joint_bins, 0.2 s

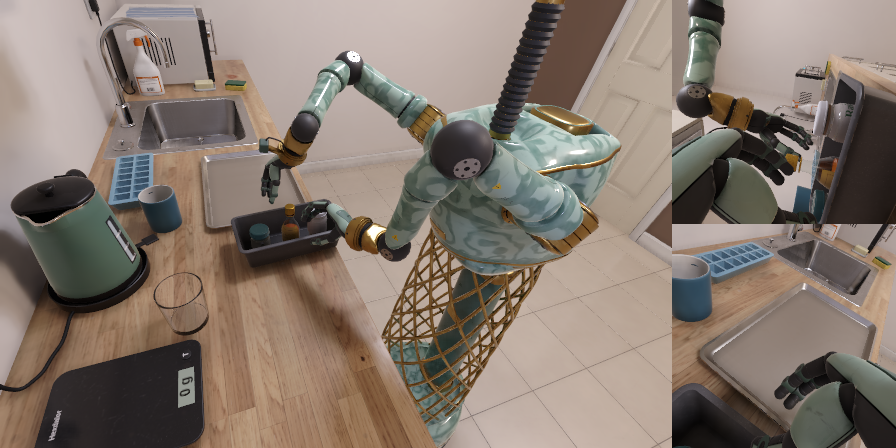R joints 127 39 47 105 -95 -74 153, 457 -223 105, 32 28 -90, 11 -96 -26, 38, tips 13 14 105, 18 65 105, 3 65 105. L joints 129 -9 22 123 -37 67 -38, 395 -74 107, 63 -41 -66, -2 84 -54, 38, tips 13 -14 104, 18 -64 106, 3 -65 106. Torso joints 730. Camera 545 436 563, -29 -72 -64, -94 33 5

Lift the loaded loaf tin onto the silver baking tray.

128 128 128 128 128 128 128 121 128 128 128 128 128 128 128 128 128 125 129 133 125 130 125 123 121 128 128 128 128 128 128 128 128 128 128
